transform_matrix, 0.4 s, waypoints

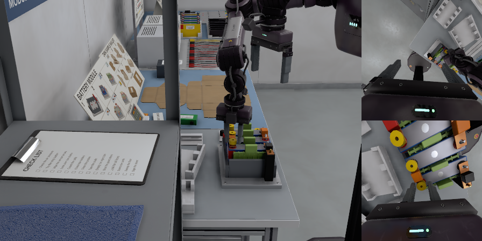R 481 -193 142, 0 0 -100, -62 78 0, 32. L 512 -6 439, 0 0 -100, 0 -100 0, 110. Base. Camera 1296 849 829, -46 -78 -42, -86 51 -2
right matrix: -0.784 -0.621 0.002 0.481 -0.621 0.784 0.004 -0.193 -0.004 0.002 -1.000 0.142; gripper: 0.032
left matrix: 1.000 -0.001 -0.002 0.512 -0.001 -1.000 0.002 -0.006 -0.002 -0.002 -1.000 0.439; gripper: 0.110
base: 0.000 0.000 0.000

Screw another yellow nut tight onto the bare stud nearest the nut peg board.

right matrix: -0.684 -0.729 -0.003 0.471 -0.729 0.684 0.000 -0.200 0.002 0.002 -1.000 0.162
left matrix: 1.000 -0.001 -0.001 0.511 -0.001 -1.000 0.001 -0.005 -0.001 -0.001 -1.000 0.439
